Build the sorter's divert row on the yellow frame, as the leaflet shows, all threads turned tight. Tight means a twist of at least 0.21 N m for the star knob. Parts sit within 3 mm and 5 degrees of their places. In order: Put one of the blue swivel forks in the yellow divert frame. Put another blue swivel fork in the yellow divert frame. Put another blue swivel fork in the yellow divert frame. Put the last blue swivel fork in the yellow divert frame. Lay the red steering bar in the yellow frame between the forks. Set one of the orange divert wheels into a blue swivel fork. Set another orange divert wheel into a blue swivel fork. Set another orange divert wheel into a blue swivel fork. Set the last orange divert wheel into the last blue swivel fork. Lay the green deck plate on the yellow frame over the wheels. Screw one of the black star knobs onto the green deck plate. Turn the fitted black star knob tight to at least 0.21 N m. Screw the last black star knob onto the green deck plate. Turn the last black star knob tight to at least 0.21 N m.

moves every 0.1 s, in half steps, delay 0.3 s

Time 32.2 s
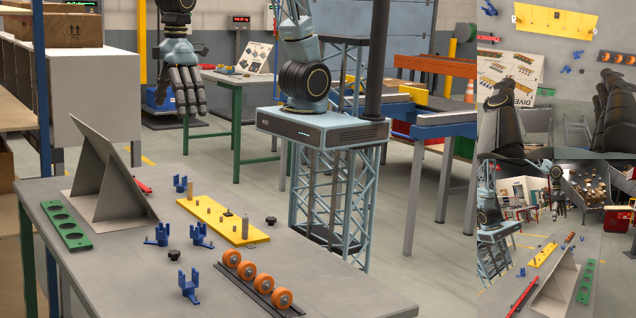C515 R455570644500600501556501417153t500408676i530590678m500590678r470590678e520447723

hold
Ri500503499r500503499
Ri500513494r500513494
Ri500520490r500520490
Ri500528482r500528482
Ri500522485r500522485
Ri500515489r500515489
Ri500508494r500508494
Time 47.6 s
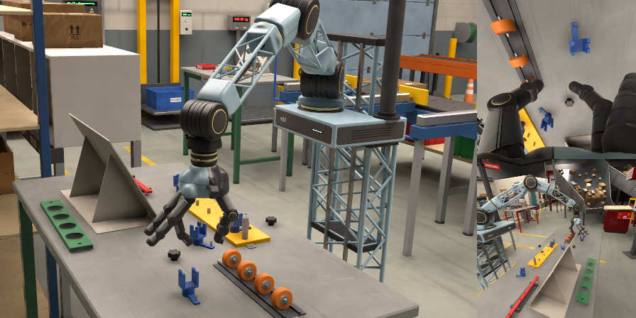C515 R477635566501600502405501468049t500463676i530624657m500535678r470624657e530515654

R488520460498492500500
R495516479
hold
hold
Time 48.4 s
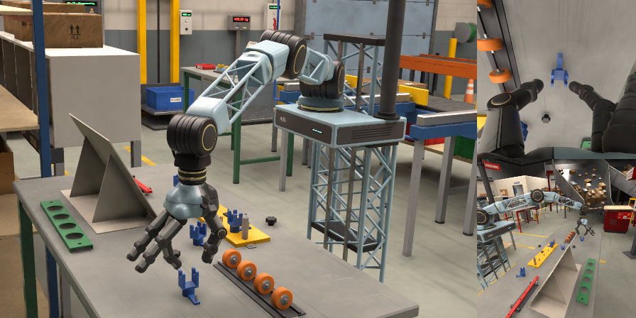C515 R473639552500600501411501455049t500463676i530625656m500535678r470625657e525535648

R490514500
R487522499
R491528498t500502500m500498500
R496526499t500505500m500495500
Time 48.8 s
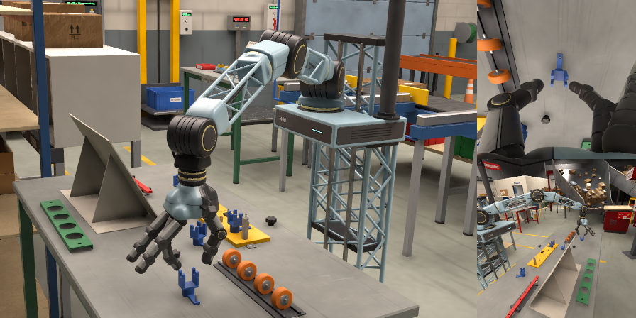C515 R472641552500600500411500455049t500463676i530625656m500535678r470625657e524536648

R498518500t500509500m500492500
R499510502t500511500m500490500
Rt500504499i500498502m500494499r500498502
Rt500501500i500500501m500499500r500500501
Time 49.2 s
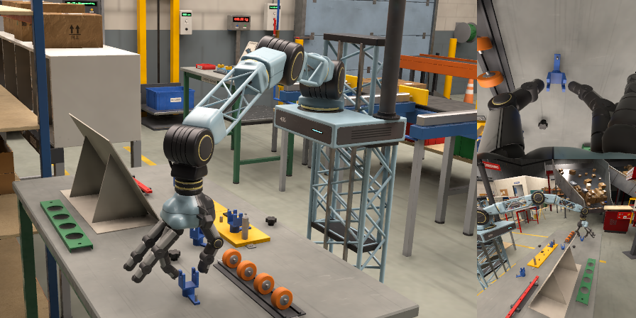C515 R471646552500600500411500455041t500467676i530625656m500531678r470625657e523540648

R500500500t500505498i500497503m500491497r500497503
Rt500511497i500494505m500483495r500494505
Rt500515495i500491508m500478492r500491508
R500494500i500491507r500491507
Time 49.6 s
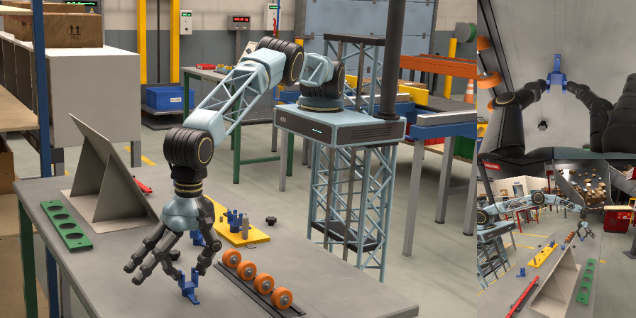C515 R471646552500600500411500455035t500470676i530625657m500528678r470625657e523540648

R500476502498498500500t500515495i500492506m500479492r500492506
R502456508498494500500i500492506r500492506
R506446532500486500500t500514496i500492505r500492505e523426511
R508448558500478500500i500493505r500493505e541402515
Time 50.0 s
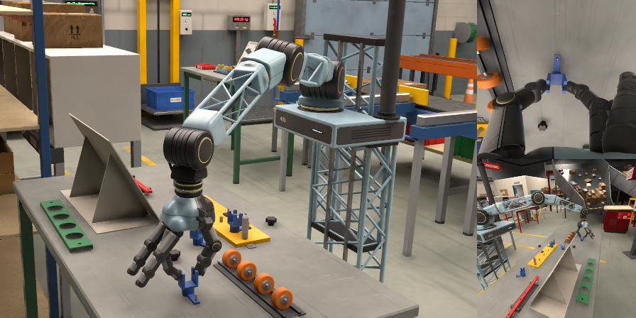C515 R471645552500600500411500454031t500472675i530614666m500526678r470614666e523539648

R511454578500472500500e545388524
R512462592500468500500i500496502r500496502e531388536
R513472598502466500500i500501499r500501499
R514476610502458500500
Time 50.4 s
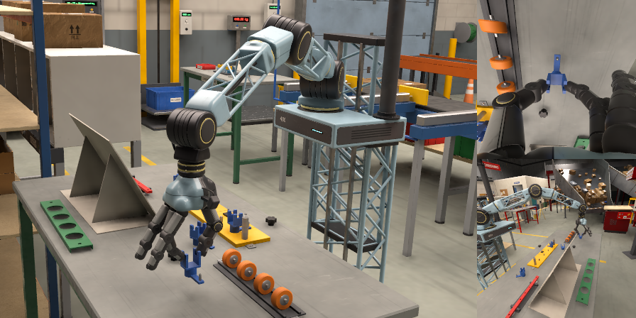C515 R473635562500600499418499442031t500472675i530607671m500526678r470607671e530520652

R517476621502452501500i500498501r500498501
R519472629502446501500
R519472629502444500500
R519474629502442500500i500497502r500497501
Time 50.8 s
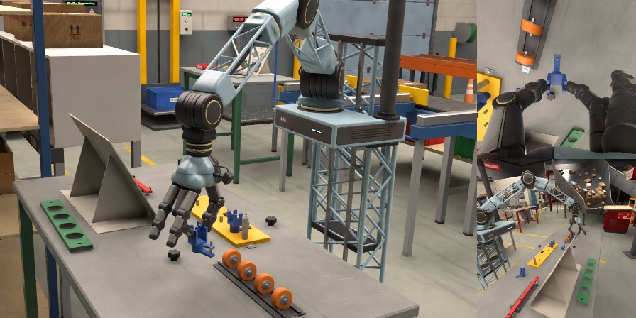C515 R476630584500600499439499421031t500472675i530606671m500526678r470606671e532497663

R518474632502442500500
R519474629502442500500r500497501
R519474629504442499500i500500499r500496502
R519476629504444499500i500501499r500495502
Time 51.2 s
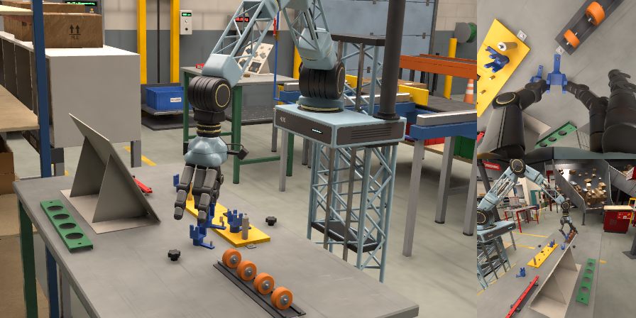C515 R481624611500600498476498403031t500472675i530602674m500526678r470601674e531477681

R519476629502446500500i500500499
R517488630502450500500i500497501r500497501
R516508626502454500500e498464566
R513546596502460500500i500495502
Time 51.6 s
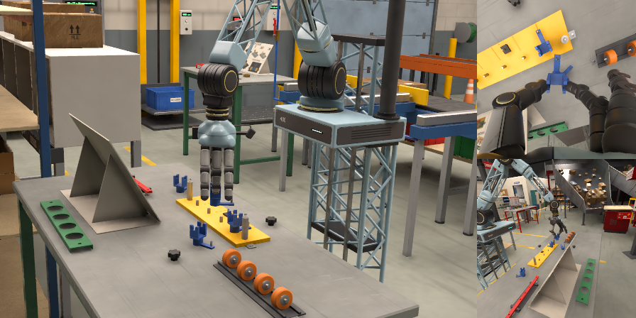C515 R485619637500600498517499401031t500472675i530601673m500526678r470596676e530464700

R507580556502466500500
R501586522504476499500
R499568506502488500500
R502536501
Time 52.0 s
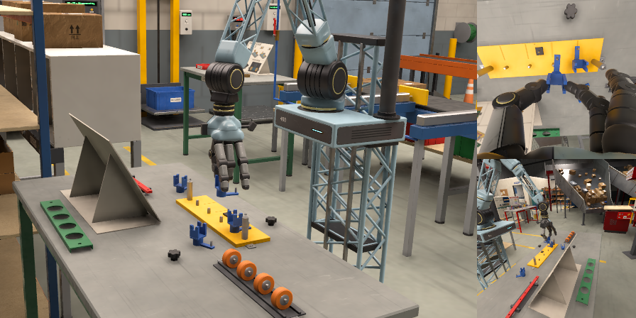C515 R488627657500600498545499411031t500472675i530596675m500526678r470595676e525461708

R500516502
hold
hold
hold
